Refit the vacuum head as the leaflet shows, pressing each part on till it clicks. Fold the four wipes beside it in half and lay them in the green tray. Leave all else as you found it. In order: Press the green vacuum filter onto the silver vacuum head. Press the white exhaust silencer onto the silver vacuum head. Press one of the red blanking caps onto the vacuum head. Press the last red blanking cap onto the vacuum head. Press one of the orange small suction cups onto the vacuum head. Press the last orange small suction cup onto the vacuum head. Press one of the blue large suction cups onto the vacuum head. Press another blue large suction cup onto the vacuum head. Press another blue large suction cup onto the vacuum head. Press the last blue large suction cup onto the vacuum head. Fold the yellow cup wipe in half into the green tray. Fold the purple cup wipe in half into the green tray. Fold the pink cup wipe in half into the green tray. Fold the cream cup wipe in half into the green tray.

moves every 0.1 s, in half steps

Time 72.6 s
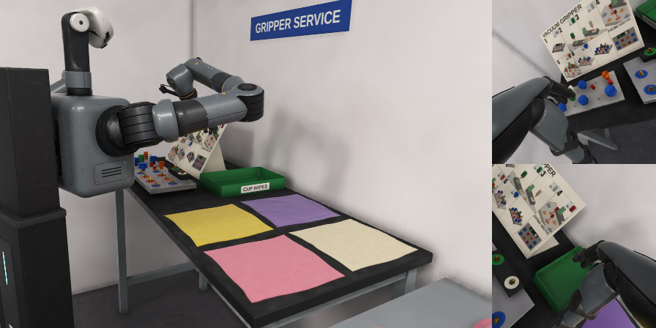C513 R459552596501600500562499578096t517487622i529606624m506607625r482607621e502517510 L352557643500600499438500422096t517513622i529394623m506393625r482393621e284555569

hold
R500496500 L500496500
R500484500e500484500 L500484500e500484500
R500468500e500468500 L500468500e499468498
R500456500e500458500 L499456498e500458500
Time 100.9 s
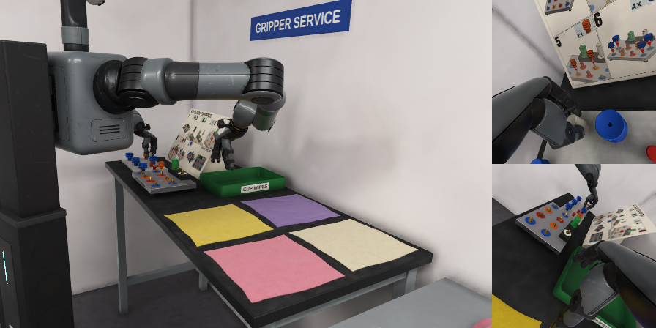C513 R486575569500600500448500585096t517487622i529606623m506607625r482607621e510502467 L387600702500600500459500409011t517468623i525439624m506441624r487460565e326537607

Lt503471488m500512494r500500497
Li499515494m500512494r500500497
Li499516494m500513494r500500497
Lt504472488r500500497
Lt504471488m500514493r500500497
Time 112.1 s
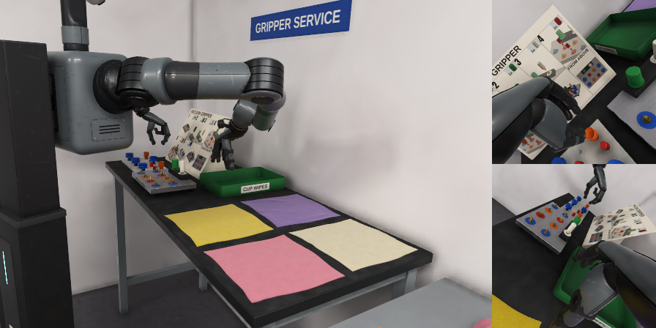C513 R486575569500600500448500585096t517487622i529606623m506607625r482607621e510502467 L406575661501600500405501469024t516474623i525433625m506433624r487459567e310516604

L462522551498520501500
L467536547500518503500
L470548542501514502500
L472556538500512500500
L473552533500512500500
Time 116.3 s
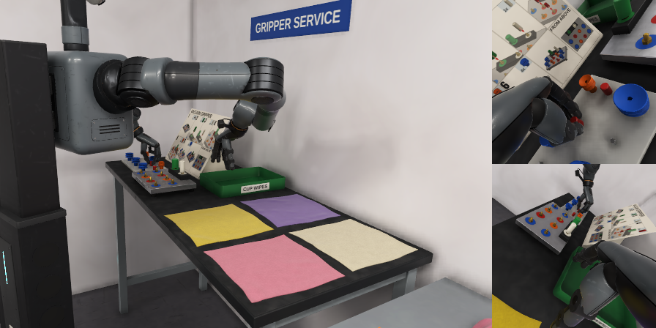C513 R486575569500600500448500585096t517487622i529606623m506607625r482607621e510502467 L394602677500600500401500489005t516464623i524442625m506443624r487459559e320532606

L500446500r500499498e487468506
L500438494
L504438486500498500500
L508454469500492500500
L514474451500486500500
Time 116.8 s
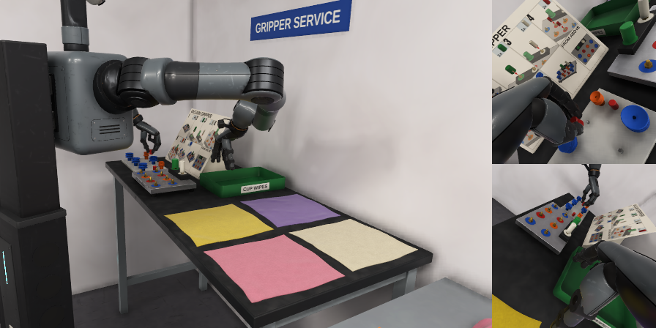C513 R486575569500600500448500585096t517487622i529606623m506607625r482607621e510502467 L395588674500600501401500486005t516464623i524442625m506443624r487458557e314524606

L516488436500480500500
L517494430502478499500
L518496426500480497500
L520498428500480497500
L520498428502478499500
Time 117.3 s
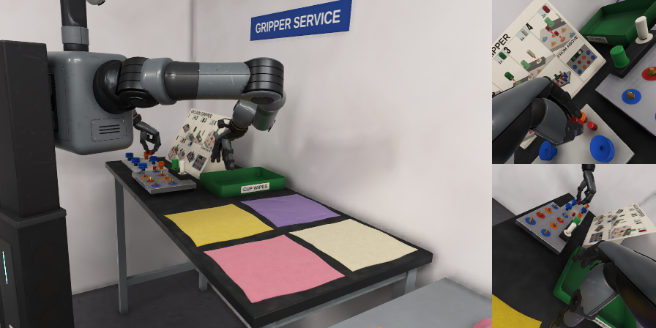C513 R486575569500600500448500585096t517487622i529606623m506607625r482607621e510502467 L399586655501600502406501467005t516464623i524442625m506443624r487458557e304514600

L520498428502478499500
L518496426500478497500
L518496426500478497500
L520498428502478499500
L521498429502478499500
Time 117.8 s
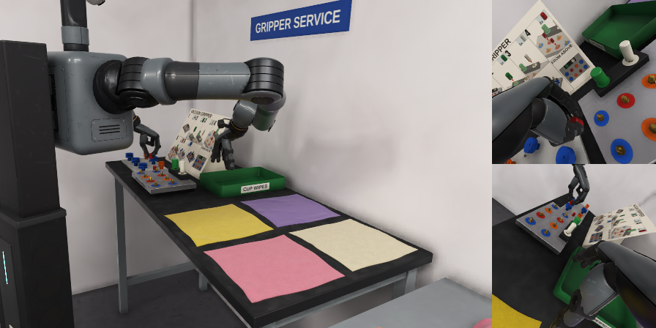C513 R486575569500600500448500585096t517487622i529606623m506607625r482607621e510502467 L404585635501600504414503449005t516464623i524442625m506443624r487458557e299516595

L518496429502478499500
L518496429502480499500
L518498429502480499500
L520498428502478499500e514572485
L520498435502482499500e519618457
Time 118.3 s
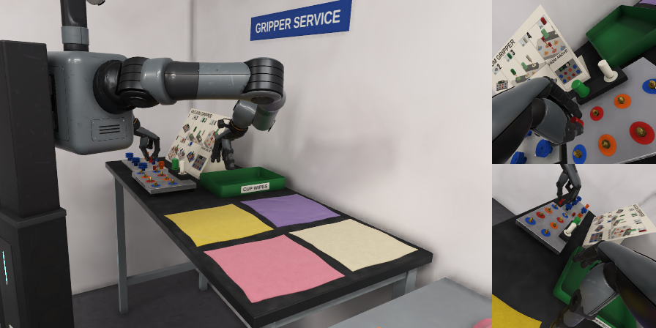C513 R486575569500600500448500585096t517487622i529606623m506607625r482607621e510502467 L409584616502600506427506432005t516464623i524442625m506443624r487458557e299531591

L513502454502488499500e531660413
L504506468500492500500e541650394
L502508472500492503500e544612404
L505508469500494503500e543576424
L510518460501496502500e527544445
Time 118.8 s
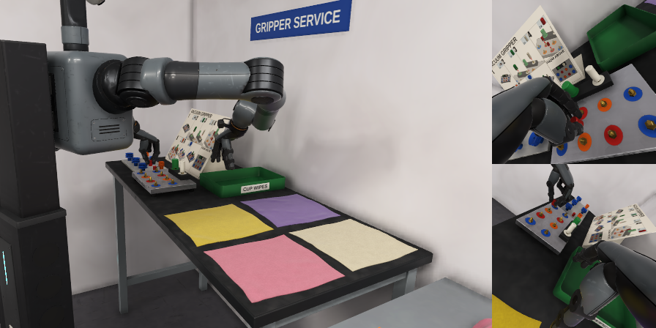C513 R486575569500600500448500585096t517487622i529606623m506607625r482607621e510502467 L411584606502600506433506426005t516464623i524442625m506443624r487458557e309564567

L512528453
L510528460500500500500
L505520472
L501510486
hold
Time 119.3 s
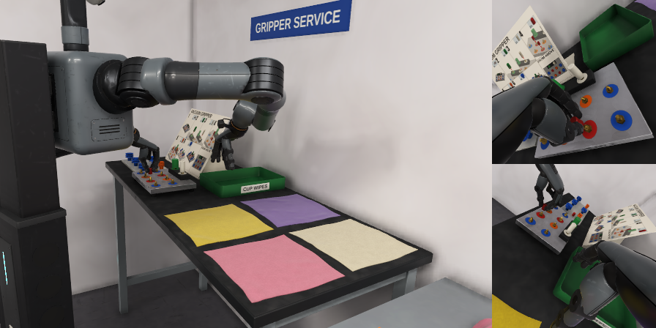C513 R486575569500600500448500585096t517487622i529606623m506607625r482607621e510502467 L413590597502600507434507425005t516464623i524442625m506443624r487458557e309567561

hold
L502502499
L502506499
L502508499501500502500
L500508500
L500506500503500500500
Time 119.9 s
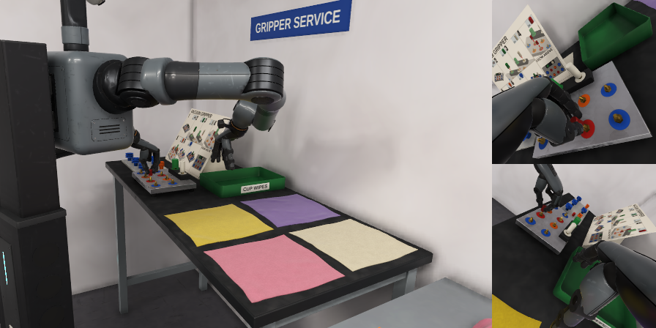C513 R486575569500600500448500585096t517487622i529606623m506607625r482607621e510502467 L413591597501600507434507426005t516464623i524442625m506443624r487458557e310567561

L500506500
L502508499
L502508499
L500506500
L500506500
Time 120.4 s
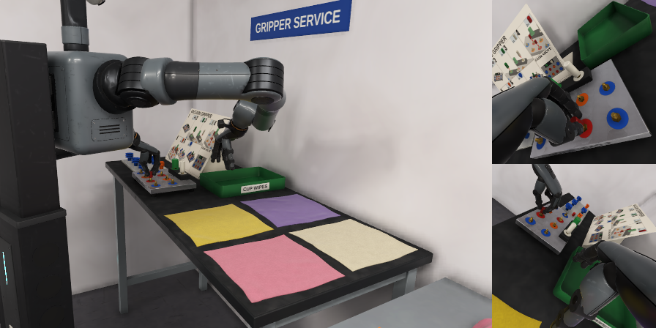C513 R486575569500600500448500585096t517487622i529606623m506607625r482607621e510502467 L414593596502600508434507426005t516464623i524442625m506443624r487458557e309567560

L498508501
L500508500
L500508500
L500508500
L500508500
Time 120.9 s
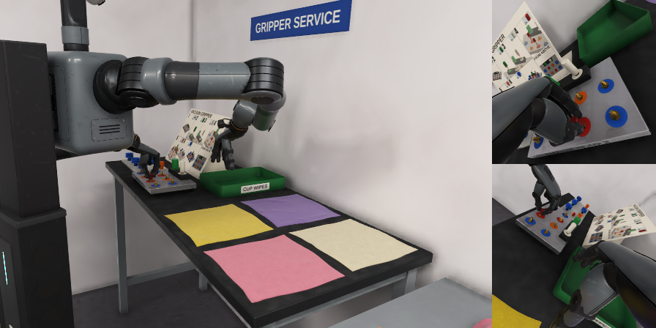C513 R486575569500600500448500585096t517487622i529606623m506607625r482607621e510502467 L413595597502600508434507426005t516464623i524443625m506443624r487458557e309567560

L502506499
L502508499
L500512500
L500514500
L500516500
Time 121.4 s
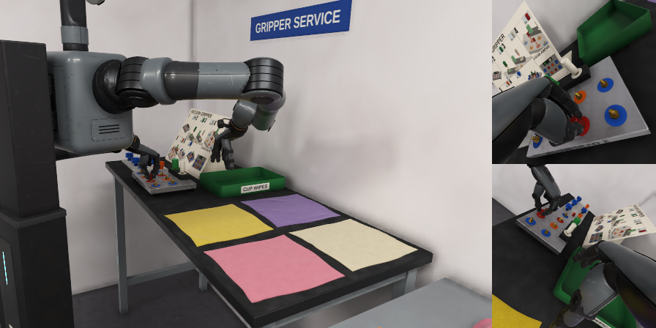C513 R485575569500600500448500585096t517487622i529606623m506607625r482607621e510502467 L413596597502600509434508426005t516464623i524443625m506443624r487458557e309567559

L502518499
L503520500
hold
hold
hold
L502516499
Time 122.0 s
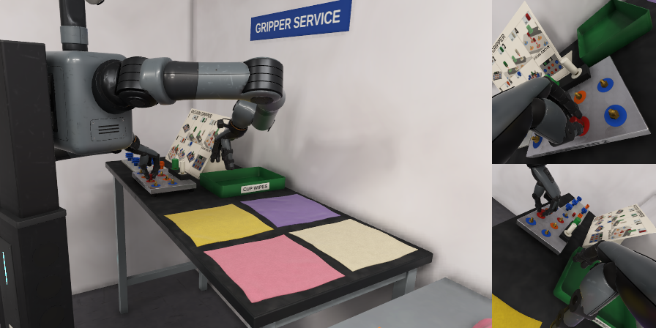C513 R485575569500600500448500585096t517487622i529606623m506607625r482607621e510502467 L413596597502600509434509426005t516464623i524443624m506443624r487458557e309567559

L502512499
L502508499
L502502499
L502498499
L502496499
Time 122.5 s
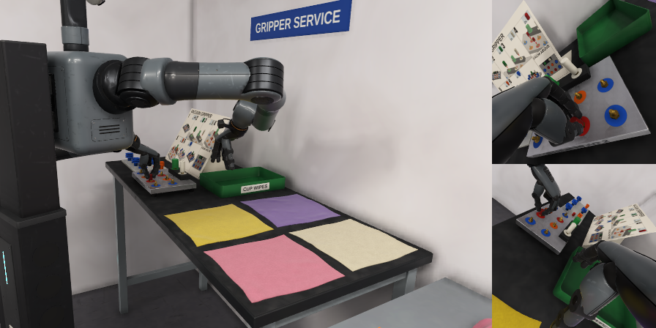C513 R486575569500600500448500585096t517487622i529606623m506607625r482607621e510502467 L413596597502600509434507425005t516464623i524443625m506442625r487458557e309567559

L502496499
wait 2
L502498499t502483494i499509497m500508496r500499500
L502500499t500501500i500501500m500501500r500500501
Li500499500m500499500r500501500
Lt500501500i500499500m500499500r500501500
L502502499t500501499i500498499m500498499
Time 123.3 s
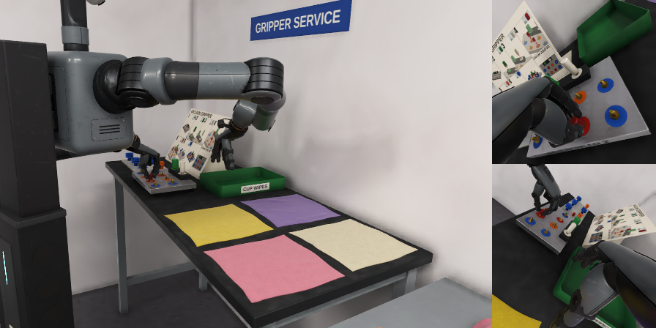C513 R486575569500600500448500585096t517487622i529606623m506607625r482607621e510502467 L413596597502600508434507426010t516467623i525441625m506441625r487459557e309567559

Lt500502500i500498500m500497500
Lt500507500i501492500m500492500r500500503
L500498500t501507500i501494500m500492499r500501505
L500490500t501504501m500495500r500501505
L498478501t501501500m500499500r500501506
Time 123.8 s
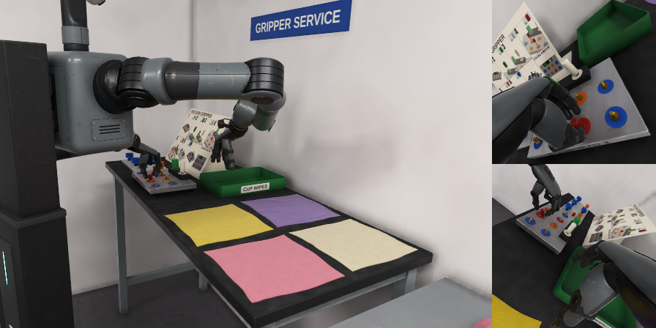C513 R486575569500600500448500585096t517487622i529606623m506607625r482607621e510502467 L414594596502600508434507426024t517474624i525434625m506432625r487460562e309567560

L500466506500496500500m500501500r500500505
L499462514500492500500
L498470528500484500500m500501500
L496486538498476501500r500500501
L494494542497470500500
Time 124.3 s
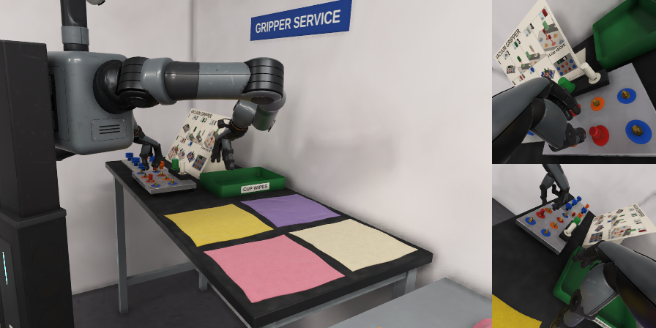C513 R486575569500600500448500585096t517487622i529606623m506607625r482607621e510502467 L413587603500600508445507417023t517473623i525434625m506433625r487460566e314569562

L493496543499470498500e526512509
L493496543499472498500
L493494541499472498500
L494494542500472500500
L494496542500472500500
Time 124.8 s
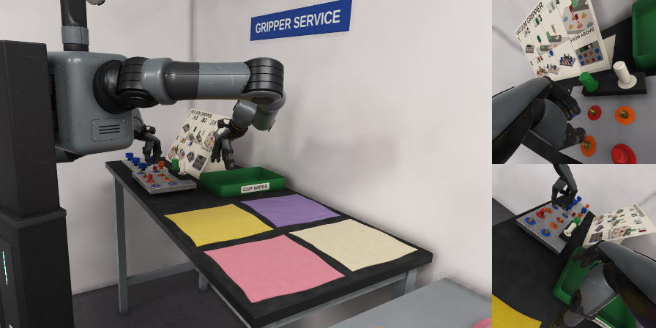C513 R486575569500600500448500585096t517487622i529606623m506607625r482607621e510502467 L411586615500600506469506405023t517473623i525434625m506433625r487460567e322573564

L493494543499470498500
L493494543497470500500
L494496542497472500500
L494496542500472500500
L494496542500472500500
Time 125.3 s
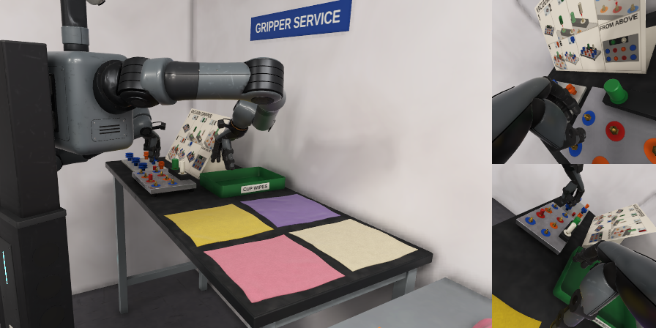C513 R486575569500600500448500585096t517487622i529606623m506607625r482607621e510502467 L410585626499600504496504400023t517473623i525434625m506433625r487460567e332575567

L493494543499472498500
L493494543499472498500
L493494543500472500500
L494496542500472500500
L494496542499472498500e531492526
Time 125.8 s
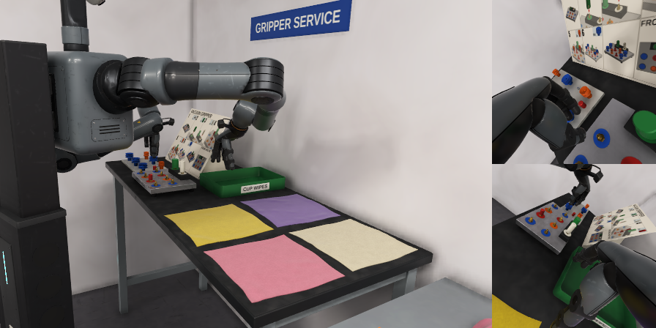C513 R486575569500600500448500585096t517487622i529606623m506607625r482607621e510502467 L408584638499600502523502403023t517473623i525434625m506433625r487460567e342575572

L493496541497472500500
L491494542497472500500
L493494543499472498500
L494496542499472498500
L494502542500472500500
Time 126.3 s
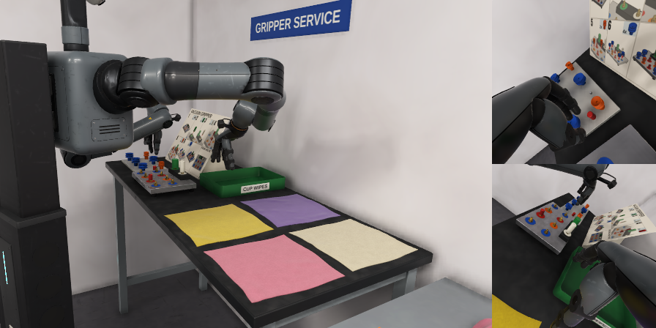C513 R486575569500600500448500585096t517487622i529606623m506607625r482607621e510502467 L407582650500600500548500412023t517473623i525434625m506433625r487460567e351572579

L493510541500474500500
L491530539500478500500
L490544535500482500500
L491540523500486500500
L495526515502492499500
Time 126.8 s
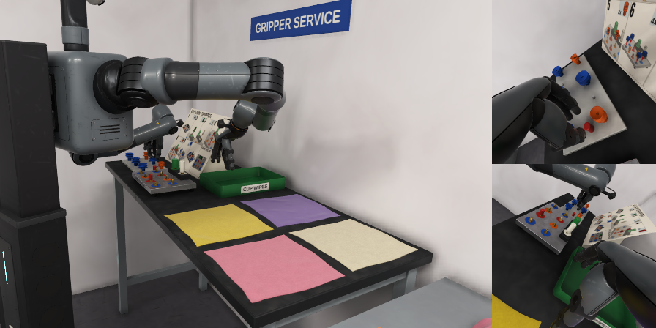C513 R486575569500600500448500585096t517487622i529606623m506607625r482607621e510502467 L405590658500600499562499422023t517473623i525434625m506433625r487460567e356571581

L498512507
hold
hold
L499506498
L498514501
L498524501
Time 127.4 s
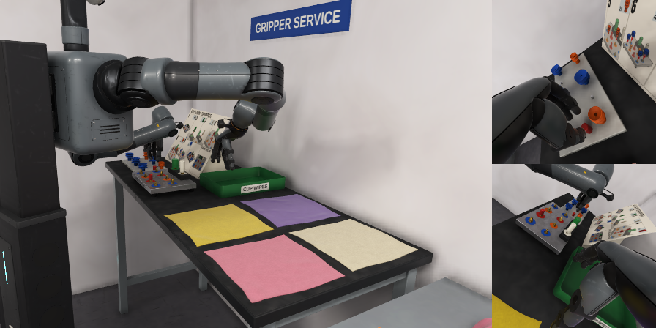C513 R486575569500600500448500585096t517487622i529606623m506607625r482607621e510502467 L404593659500600500563500422023t517473623i525434625m506433625r487460567e356571581

L497532500
L499536498
L500534500
L500526500
L500518500e493500501
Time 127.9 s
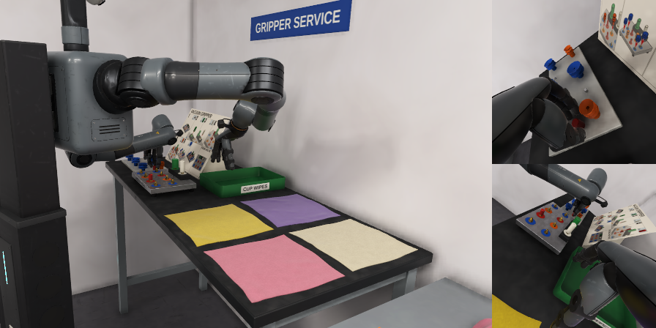C513 R486575569500600500448500585096t517487622i529606623m506607625r482607621e510502467 L404602660500600500563500422023t517473623i525434625m506433625r487460567e355572579

hold
hold
hold
Lt500496500i500505500m500505500
hold
Li500505500m500505500
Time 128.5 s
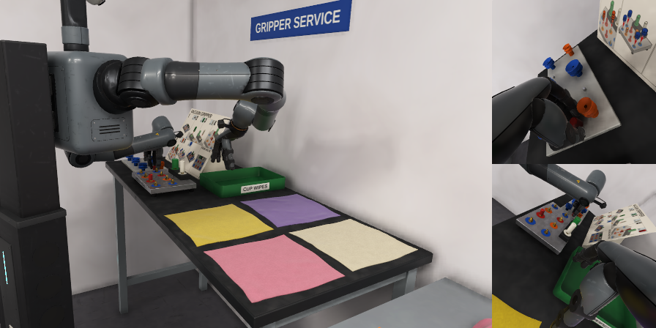C513 R486575569500600500448500585096t517487622i529606623m506607625r482607621e510502467 L404603660500600500563500422017t517470623i525437625m506437625r487460567e355572579

Lt500497500i500505500m500505500
Lt500497500i500505500m500505500
Lt500497500i500505500m500505500
Lt500501501i499505500m500501500
Lt500495499i500503499m500503498
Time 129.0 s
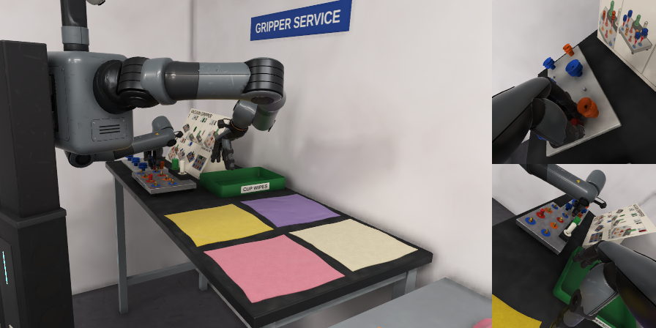C513 R486575569500600500448500585096t517487622i529606623m506607625r482607621e510502467 L404603660500600500563500422010t517469624i524443625m506442625r487460567e355572579

Lt502481493i499508496m500509495r500500498
Lt503474490i499510495m500512494r500500497
hold
Lt502478492i499511496m500512495r500500497
Lm500513494r500500497
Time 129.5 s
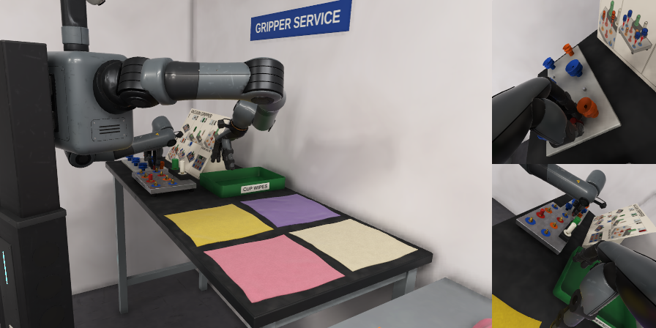C513 R486575569500600500448500585096t517487622i529606623m506607625r482607621e510502467 L404603660500600500563500422005t517465623i524444624m506442625r487460563e355572579

hold
Lr500500497
L499496498
L499486498
L498470501r500499498
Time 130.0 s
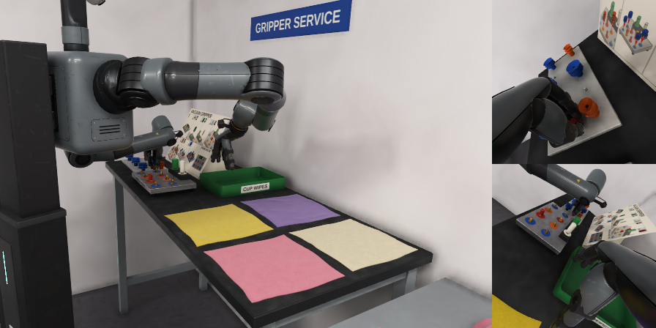C513 R486575569500600500448500585096t517487622i529606623m506607625r482607621e510502467 L404602659500600500563500422006t517465623i524444624m506442625r487460559e355572579

L501452502
L502444499
L502446493498502501500r500499498
L506458482497510503500
L512476468495520504500
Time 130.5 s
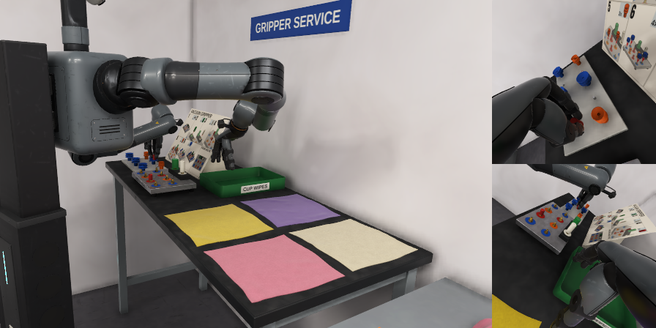C513 R486575569500600500448500585096t517487622i529606623m506607625r482607621e510502467 L405589658500600499561500420006t517465623i524444624m506442625r487458557e356571582

L516490460495524504500
L516494457495526504500
L516494457495526504500
L515496456494526505500
L516496457493526504500e483504493
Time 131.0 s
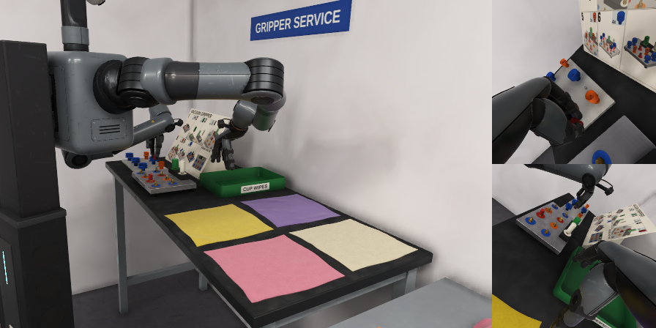C513 R486575569500600500448500585096t517487622i529606623m506607625r482607621e510502467 L408587647495600496542499409006t517465623i524444624m506442625r487458556e352573578

L516496457493526504500
L516494457495526504500
L516494457495526504500
L515496456493526504500
L517496456493526504500
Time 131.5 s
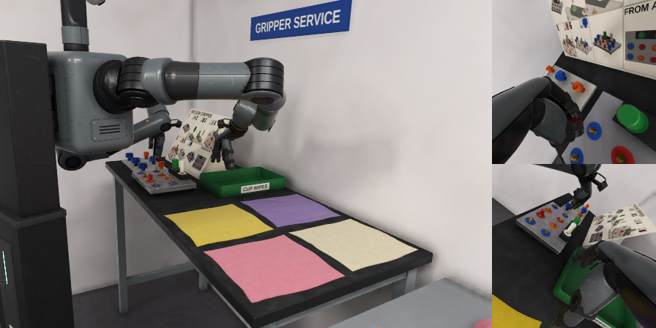C513 R486575569500600500448500585096t517487622i529606623m506607625r482607621e510502467 L412585634489599492516494402006t517465623i524444624m506442625r487458556e349574575

L517496456495526504500
L517498456495526504500
L520504459494520502500
L526516462496512501500
L525522471
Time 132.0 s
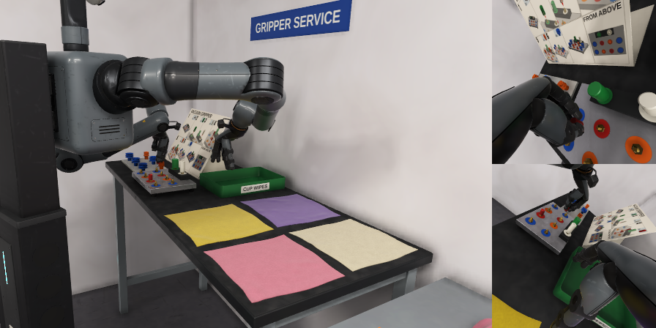C513 R486575569500600500448500585096t517487622i529606623m506607625r482607621e510502467 L418586622485598491497490401006t517465623i524444624m506442625r487458556e348575573

L518520482
L512512490
L505506496
hold
hold
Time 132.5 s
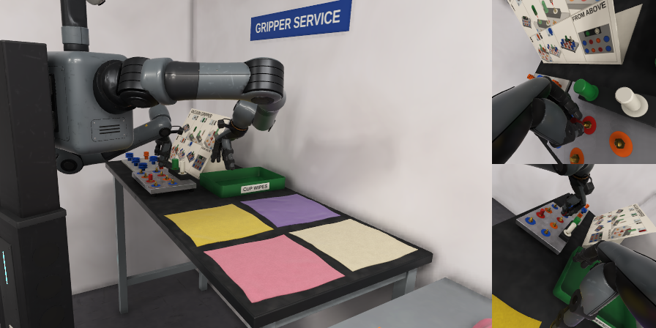C513 R486575569500600500448500585096t517487622i529606623m506607625r482607621e510502467 L420589619485598491497490401006t517465623i524444624m506442625r487458556e349576571

hold
L500500500502500499500
L500502500506500498500
L497504500510500494500e477500498
L496506498513500491500
L497506500516500491500
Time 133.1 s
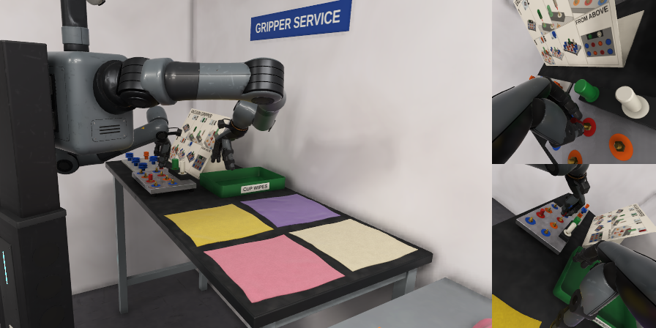C513 R486575569500600500448500585096t517487622i529606623m506607625r482607621e510502467 L420590620489599498496497400006t517465623i524444624m506442625r487458556e345576570

L499508498515500493500
L499506498510500494500
L499504498507502496500
hold
L500500500502500499500
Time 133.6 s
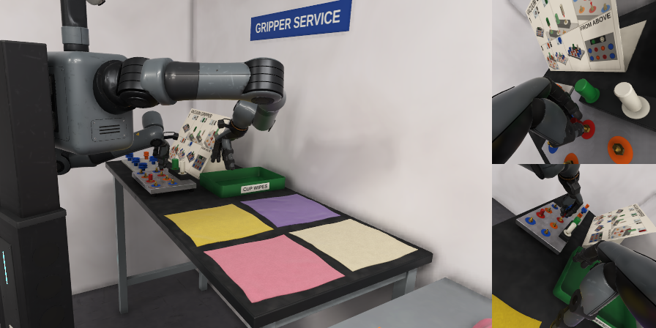C513 R486575569500600500448500585096t517487622i529606623m506607625r482607621e510502467 L420592620494600507495506400006t517465623i524444624m506442625r487458556e340576568

hold
hold
L500502500
L500506500
L499508498
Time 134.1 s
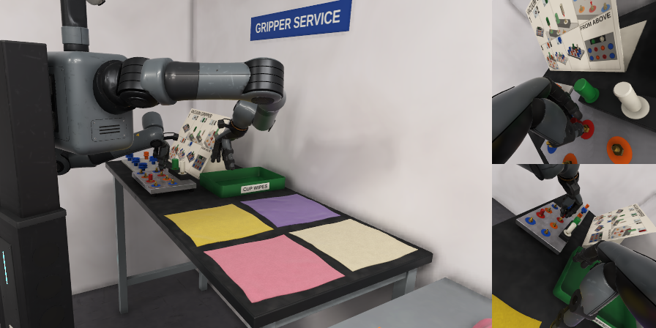C513 R486575569500600500448500585096t517487622i529606623m506607625r482607621e510502467 L420592620494600507496507400006t517465623i524444624m506442625r487458556e340576568

L499508498
L500508500
L500506500
L498508501
L498508501
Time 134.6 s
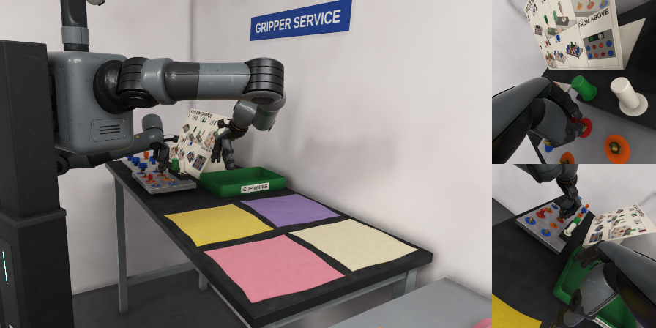C513 R486575569500600500448500585096t517487622i529606623m506607625r482607621e510502467 L420594620494600507496506400005t517465623i524444624m506442625r487458556e339576567

L500506500
L500506500
L498508501
L498508501
L500510500t501476490i499512495m500515492r500499500
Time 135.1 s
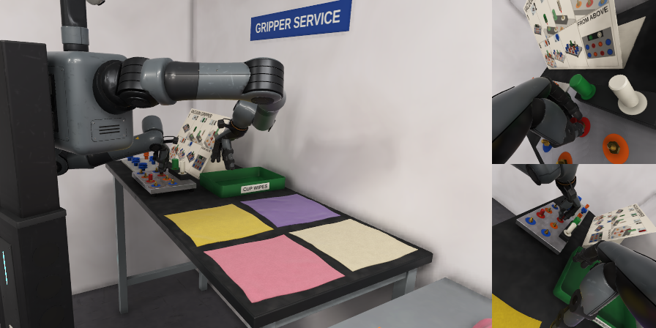C513 R486575569500600500448500585096t517487622i529606623m506607625r482607621e510502467 L420595620494600507496507400005t517465623i524444624m506442625r487458556e339577567

L500512500t502473488i499514494m500516491
L498514501t503470486i499515493m500518490
L498516501
L498518501
L498520501i499514494
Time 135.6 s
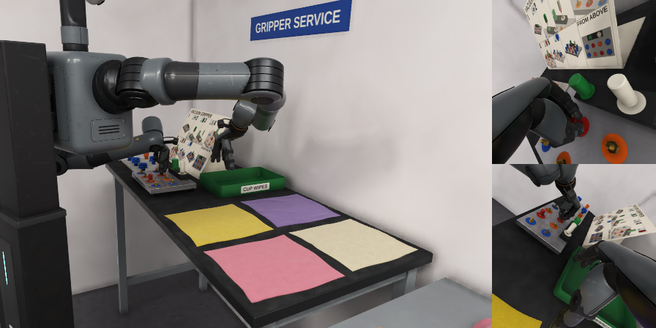C513 R486575568500600500448500585096t517487622i529606623m506607625r482607621e510502467 L420596619495600508496507400004t517465623i524445624m506443624r486457556e339577567

hold
hold
Lt504470485i499515493m500517491
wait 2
L498516501
L498510501
L498506501
L498502501
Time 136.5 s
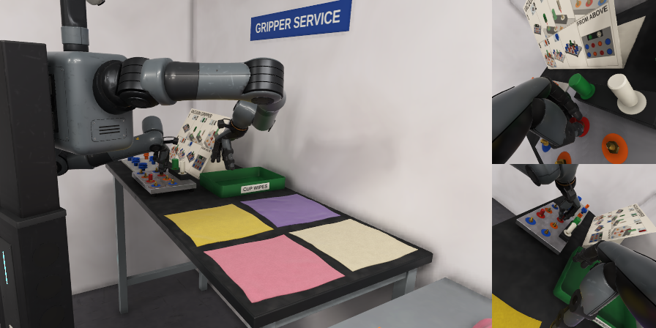C513 R486575569500600500448500585096t517487622i529606623m506607625r482607621e510502467 L420596620494600507496507400005t517465622i524445624m506443624r486457556e339577567

L498498501
L498496501
L498494501
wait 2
L498498501t502484495i499508497m500509496
L498500501t500499500i500501500m500501500
Lt500501500i500499500m500499500
Lt500501500i500498500m500498500
Lt500501499i500498499m500498499
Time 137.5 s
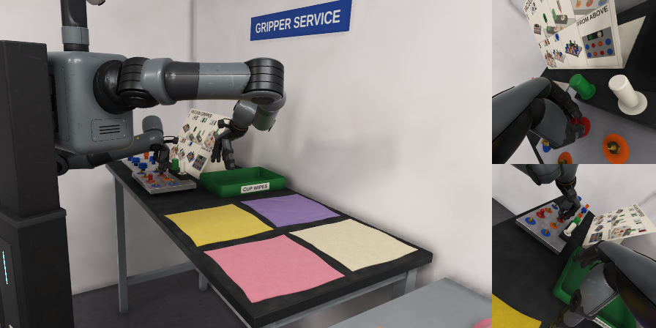C513 R486575569500600500448500585096t517487622i529606623m506607625r482607621e510502467 L420596620494600507496506400009t517468623i524443624m506441625r486457556e339577567

Lt500502500i500497500m500497500
Lt500504500i501493500m500494499r500501504
Lt499505501i501492501m500495500r500501505
L500490500t500503501i500495501m500497500r500501505
L502476499t500500501r500501505
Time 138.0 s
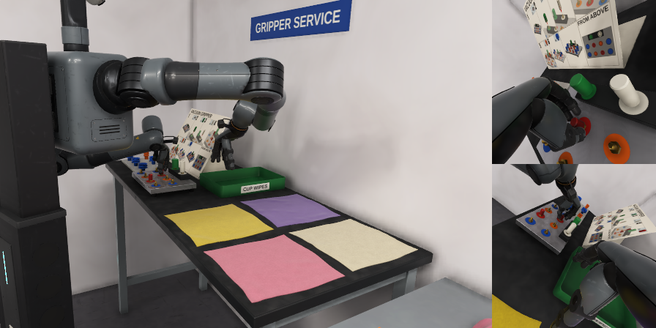C513 R486575569500600500448500585096t517487622i529606623m506607625r482607621e510502467 L420596620494600507496506400020t517472623i525436624m506435624r487458560e339577567

L500458500r500501505e510496515
L497446505r500501504e513494521
L489456528499506498500
L482472550496512498500
L475486563496516498500r500500501
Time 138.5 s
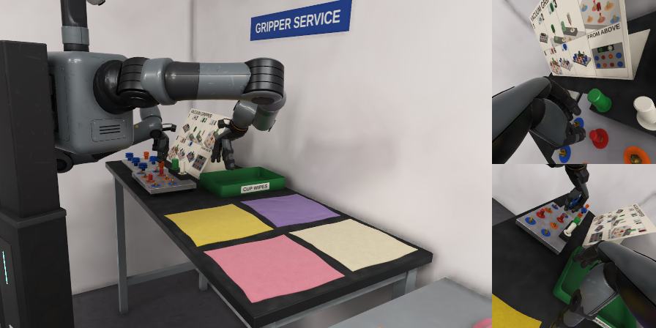C513 R486575569500600500448500585096t517487622i529606623m506607625r482607621e510502467 L418584625495600506492505400020t517472624i525435625m506435625r487460566e340575572

L475492569497518497500
L475496572497518497500
L475494572496516495500
L475494572496516495500
L475496572497518497500e479478528
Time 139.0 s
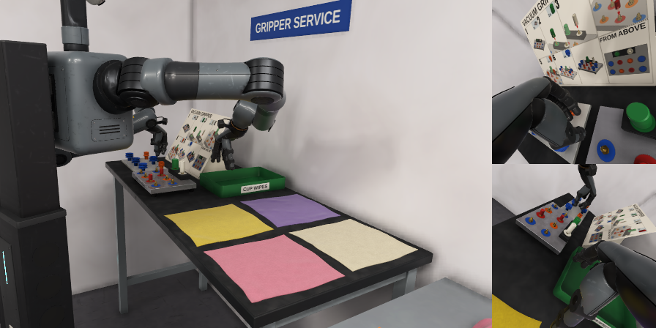C513 R486575569500600500448500585096t517487622i529606623m506607625r482607621e510502467 L412583645498600502475502403020t517471624i525435625m506435625r487460567e335571578

L476498571497518497500e482476531
L479500568497516497500
L490518559499514498500
L501532550500510500500
L506532534502506499500
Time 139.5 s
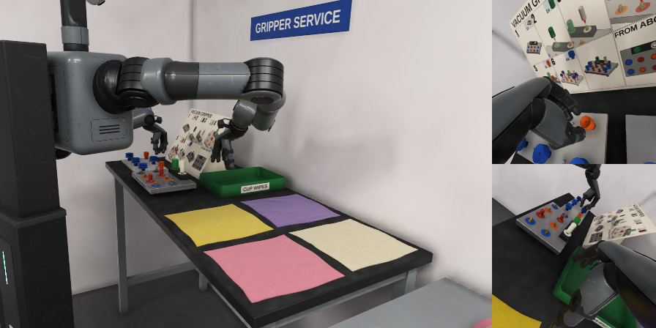C513 R486575569500600500448500585096t517487622i529606623m506607625r482607621e510502467 L409586662499600499462499408020t517471624i525435625m506435625r487460567e333566585

L507524520502504499500
L504512507
hold
hold
hold
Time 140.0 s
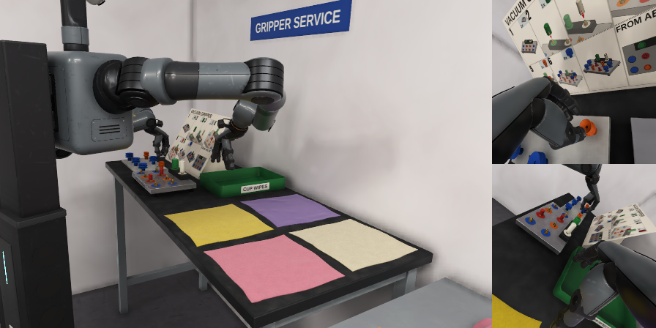C513 R486575569500600500448500585096t517487622i529606623m506607625r482607621e510502467 L409589664500600500460500408020t517471624i525435625m506435625r487460567e334566585

L500502500t500502500i500498500m500498500
L501506502t500508500i501492500m500492500
L500508500t500511500i501489500m500489500
L500506500m500492500
L500506500m500496500
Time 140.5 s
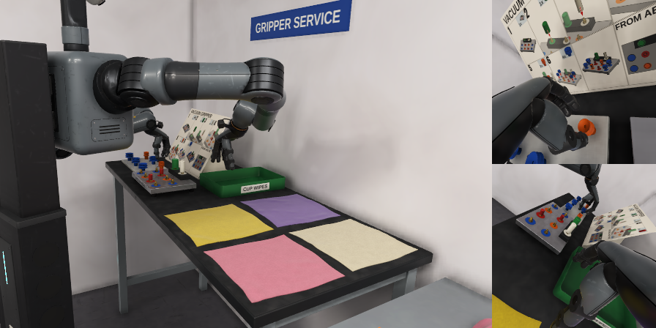C513 R486575569500600500448500585096t517487622i529606623m506607625r482607621e510502467 L410591665500600500460500408041t517482624i526424625m506425625r487460567e334566585

L500506500
L500506500
L501506502
L501508502
L500510500
